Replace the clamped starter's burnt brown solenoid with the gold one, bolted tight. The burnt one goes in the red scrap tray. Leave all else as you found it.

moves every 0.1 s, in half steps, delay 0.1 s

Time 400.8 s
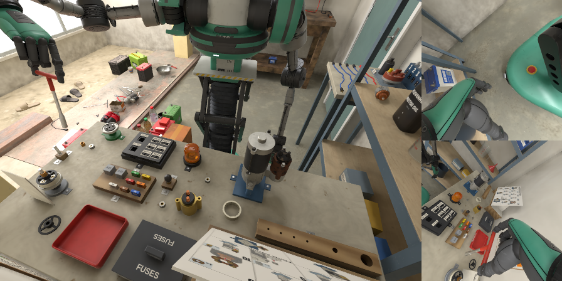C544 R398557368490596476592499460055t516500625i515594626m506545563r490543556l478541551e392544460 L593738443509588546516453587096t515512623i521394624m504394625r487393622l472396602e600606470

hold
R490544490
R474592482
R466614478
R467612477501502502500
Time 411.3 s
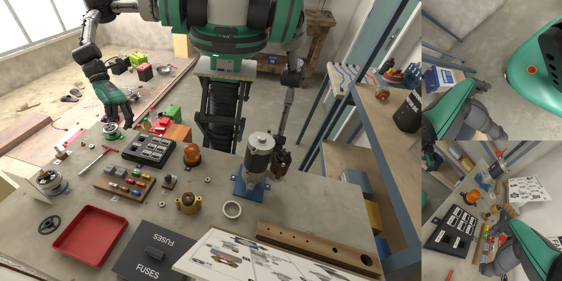C544 R431604381488597480582498443069t515505624i524589625m506589625r490540566l479539560e391546480 L593738443509588546516453587096t515512623i521394624m504394625r487393622l472396602e600606470

R615462466507532490500t500509500i500494500m500495500r500500499l500500499
R615462466506532491500t500497500i500501500m500501500r500500501l500500501e523572415
R612464465506532491500t500497500i500501500m500501500e534566402
R612464465506532491500e546560392
R615464466507532490500
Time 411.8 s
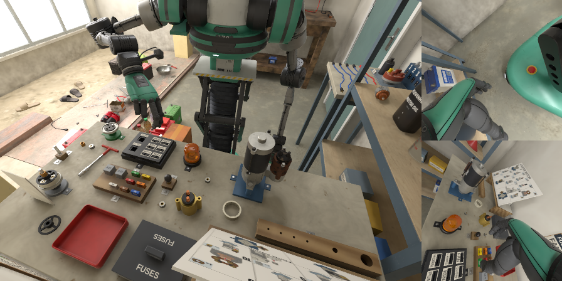C544 R461594372491599489561497421062t515509625i524586625m506586625r490540566l478539560e398565456 L593738443509588546516453587096t515512623i521394624m504394625r487393622l472396602e600606470

R615462466507532490500
R613462467507532492500
R613464467507530492500
R615464466506530491500
R615468466506528491500
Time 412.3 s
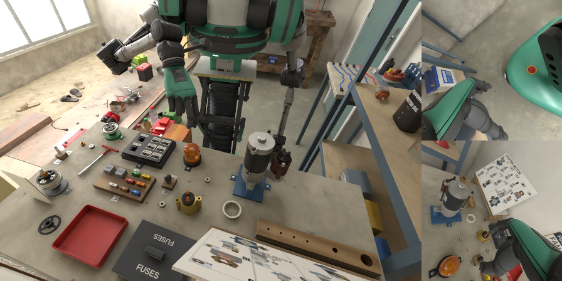C544 R491584363496600497536499407064t515507625i524586625m506586625r490540566l478539560e421571426 L593738442509588546516453587096t515512623i521394624m504394625r487393622l472396602e600606470

R616476467504520495500
R607484472502512496500
R565492483500506497500
hold
hold
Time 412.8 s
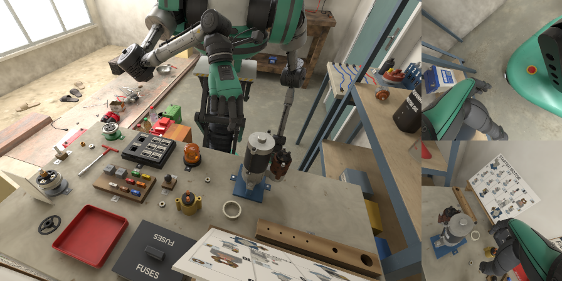C544 R516580356499600500522501402064t515507625i524586625m506586625r490540566l478539560e440568413 L593738442509588547516453587096t515512623i521394624m504394625r487393622l472396602e600606470

hold
hold
B501501502
B504504512
B510510529
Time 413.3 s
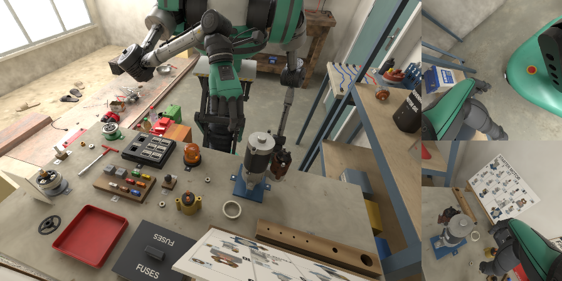C544 R516580356500600500523500403064t515507625i524586625m506586625r490540566l478539560e441568412 L593738443509588546515453587096t515512623i521394624m504394625r487393622l472396602e601606471

B517515546
R507502492 B521519557
B521520560
B519519554
B515514542
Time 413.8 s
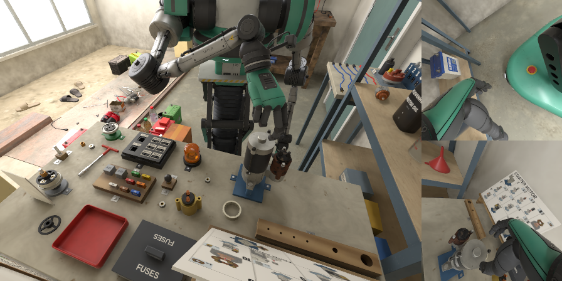C544 R545580346500600500540500408064t515507625i524586625m506586625r490540566l478539560e462568386 L605738446500588548499452588096t515512623i521394624m504394625r487393622l472396602e607606475

B508508524
hold
hold
hold
hold
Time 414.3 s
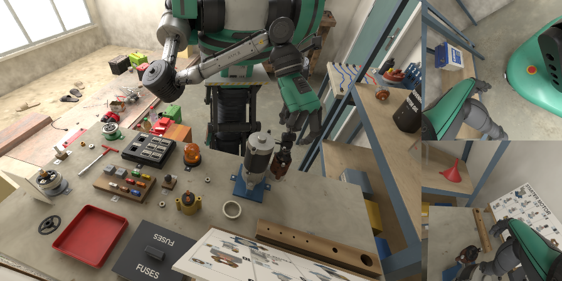C544 R554579345500600500546500411064t515507625i524586625m506586625r490540566l478539560e467568382 L608738448498588547494453588096t515512623i521394624m504394625r487393622l472396602e608606477

hold
hold
hold
hold
R498532501
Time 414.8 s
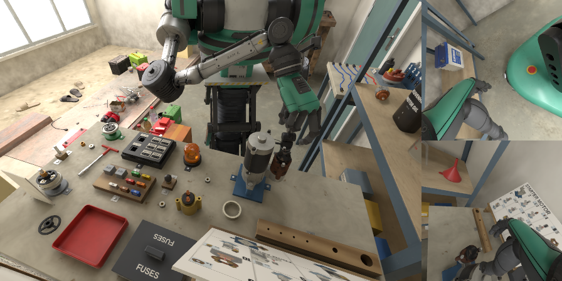C544 R555580345500600500546500411064t515507625i524586625m506586625r490540566l478539560e467568382 L608738448497588547494453588096t515512623i521394624m504394625r487393622l472396602e608606477

R499562498
R499548498
R500516500
hold
hold
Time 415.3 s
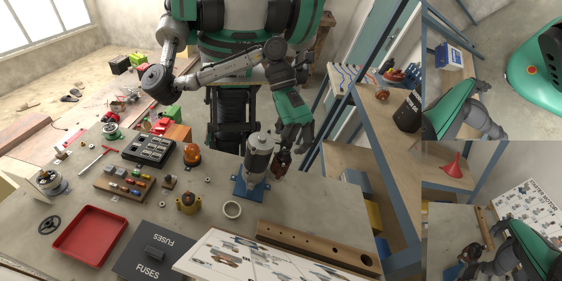C544 R554588345500600500546500411064t515507625i524586625m506586625r490540566l478539560e466572384 L608738448497588547494453588096t515512623i521394624m504394625r487393622l472396602e608606477

R501526502
R504554502
R504564502
R504562502
R503552500
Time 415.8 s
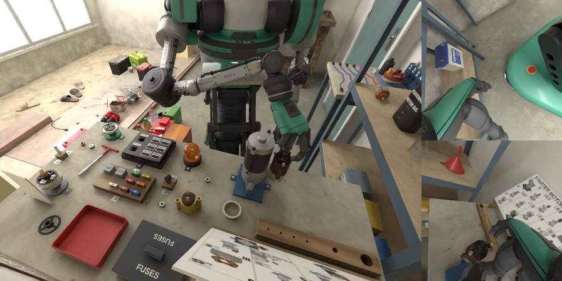C544 R555599345500600500546500411064t515507625i524586625m506586625r490540566l478539560e464578387 L608738448497588547494453588096t515512623i521394624m504394625r487393622l472396602e608606477

R501544502
R501534502
R500528500
R500516500
hold
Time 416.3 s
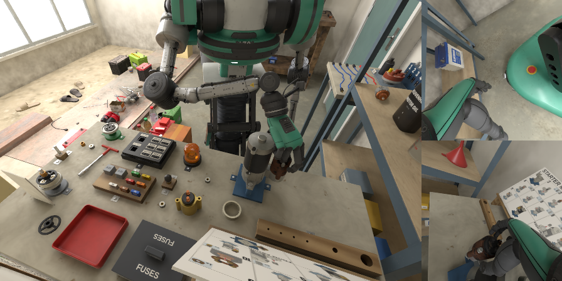C544 R556609345500600500546500411064t515507625i524586625m506586625r490540566l478539560e464581389 L608738448497588547494453588096t515512623i521394624m504394625r487393622l472396602e608606477

Rl501500500
hold
Rt500502500i500497500m500497500
Rt500504500i500495500m500495500
Ri500495500m500495500
Rt500504500i500495500m500495500
Rt500504500i500495500m500495500
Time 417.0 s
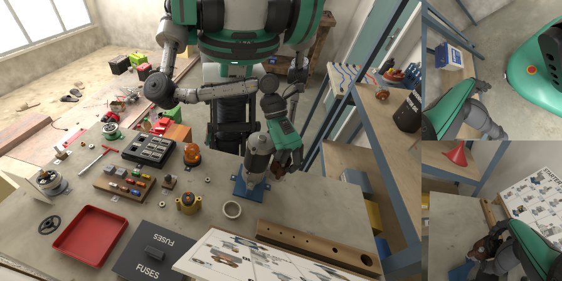C544 R556609345500600500546500411055t515511625i524581625m506581625r490540566l479539559e464581389 L608738448497588547494453588096t515512623i521394624m504394625r487393622l472396602e608606477

Rt500504500i500495500m500495500
Rt500504500i500499500m500495500
Rt500504500i500501500m500501500
Rt500504500i500501500m500501500
R498500501t500504499i500497500m500497499r500500499
Rt501514498i499491499m500491498r500500497l500500498
Rt502523495i499487498m500487497l500500497
